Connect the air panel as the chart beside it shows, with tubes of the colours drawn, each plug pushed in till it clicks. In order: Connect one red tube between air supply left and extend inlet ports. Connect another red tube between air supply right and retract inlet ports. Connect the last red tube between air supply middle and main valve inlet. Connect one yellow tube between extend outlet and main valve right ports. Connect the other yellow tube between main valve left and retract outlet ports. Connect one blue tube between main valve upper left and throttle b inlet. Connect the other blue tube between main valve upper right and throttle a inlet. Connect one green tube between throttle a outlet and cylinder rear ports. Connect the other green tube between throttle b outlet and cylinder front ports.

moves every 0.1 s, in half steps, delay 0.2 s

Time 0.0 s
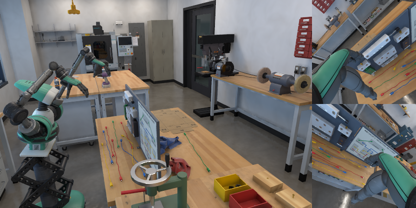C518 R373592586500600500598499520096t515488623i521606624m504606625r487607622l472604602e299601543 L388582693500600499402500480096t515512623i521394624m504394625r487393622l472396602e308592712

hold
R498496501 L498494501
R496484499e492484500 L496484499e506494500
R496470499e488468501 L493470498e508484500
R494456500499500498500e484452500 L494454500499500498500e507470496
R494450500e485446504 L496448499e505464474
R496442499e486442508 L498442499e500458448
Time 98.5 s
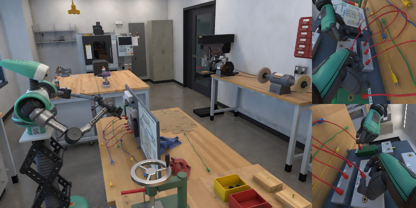C518 R421666669552580530473483595007t518531606i518563607m506543574r490541564l478540558e359656564 L400678708555581519449515585006t518468607i518437608m507457574r490460566l479460559e285629747

R484510384498508501500l500499501 L480496427500474500500
R482512383499508502500r500500501 L480496427502476499500
R484512382499508502500r500500501 L480494427502476499500
R488514383501510502500 L480496427502474499500
R494516388499516502500l501500500 L479496425502474501500
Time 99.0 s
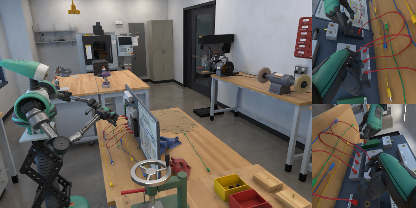C518 R416669640553581525479483596007t518532606i518563607m506543574r490540566l478539559e348656539 L394678689549582530433513573006t518468607i518437608m507457574r490460566l479460559e288639742

R497520391499526502500 L477496425502476501500
R500522396497534503500e439472430 L477496425502476501500
R503526399497538503500e438476442 L478498427502476501500
R506526403497540503500 L479500425502476501500
R508528402497542503500 L480504429502474501500
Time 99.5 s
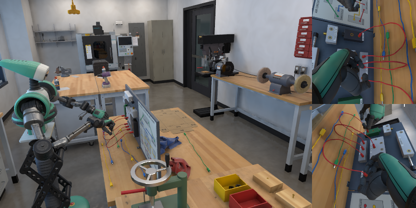C518 R415673612556582514499484599007t518532606i518563607m506543574r490540566l479539559e333649520 L388677671541581541419512557006t518468607i518437608m507457574r490460566l479460559e298652730

R508528402497542503500 L482512436502474501500
R508528402497542503500e439506484 L485518446502474501500
R510528402496542501500e439518496 L489526460502472501500
R510528402496542501500e441526504 L494532471502472501500
R510528402495542504500e446526509 L497538480502474501500
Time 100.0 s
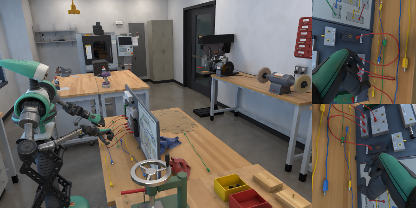C518 R416680587555583492534486593007t518532606i518563607m506543574r490540566l479539559e318647513 L383679656530581551408510538006t518468607i518437608m507457574r490460566l479460559e308661712

R510530402495542504500 L499544488501474504500
R510528402497542503500 L502544493501474502500
R510530400497542503500 L503546497502472501500
R510530402497542503500 L505546495502472501500
R513532403497542503500 L506546492502474501500
